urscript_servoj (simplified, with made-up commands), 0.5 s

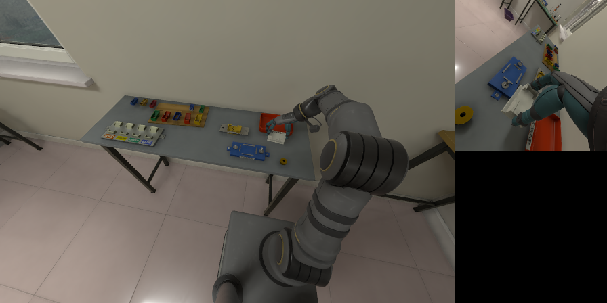R joints 2 20 -8 92 41 74 -104, 480 48 103, 0 0 -100, 15 99 0, 65, tips 13 -1 105, 20 79 107, 5 76 105. Torso joints 387. Base. Camera 12 172 577, 58 11 -81, 19 -98 0
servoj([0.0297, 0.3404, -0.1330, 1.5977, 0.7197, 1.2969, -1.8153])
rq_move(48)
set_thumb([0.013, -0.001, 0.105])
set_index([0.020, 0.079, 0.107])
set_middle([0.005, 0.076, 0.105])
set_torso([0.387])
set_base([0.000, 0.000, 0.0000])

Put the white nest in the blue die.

servoj([-0.1296, 0.2696, -0.0107, 1.7537, 0.7241, 1.1373, -1.7606])
rq_move(94)
set_thumb([0.012, 0.013, 0.107])
set_index([0.020, 0.078, 0.108])
set_middle([0.005, 0.065, 0.104])
set_base([0.000, 0.000, -0.0002])
